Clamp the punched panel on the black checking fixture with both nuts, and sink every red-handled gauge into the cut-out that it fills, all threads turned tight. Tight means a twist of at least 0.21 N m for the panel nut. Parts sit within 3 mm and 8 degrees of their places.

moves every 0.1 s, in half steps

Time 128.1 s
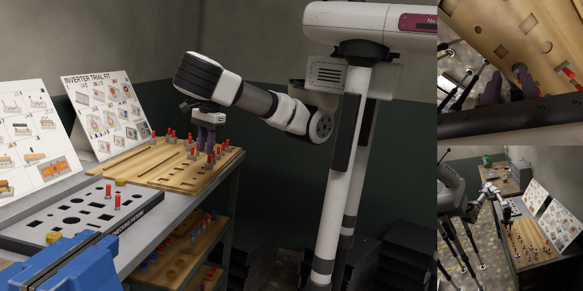C514 R499588576500600500433501574030e491520485

R528500554
R514498529
hold
R500500500
hold
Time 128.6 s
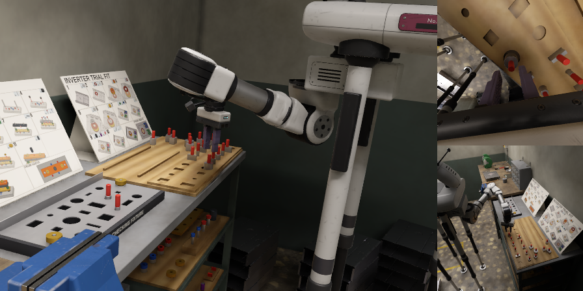C514 R502588581500600500433500574030e487519493

hold
R500500500500498500500
hold
hold
R499524503
R497546503501500502500
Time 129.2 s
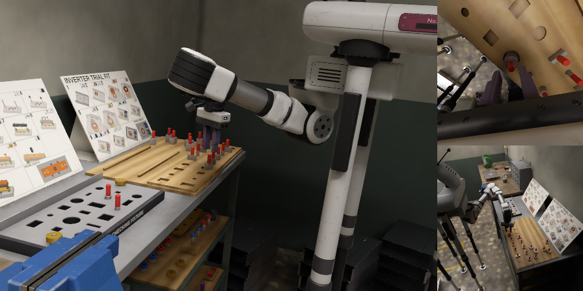C514 R502590581500600500432500574030e487520493

R497550503
R498540501
R500522500
R502508499
hold
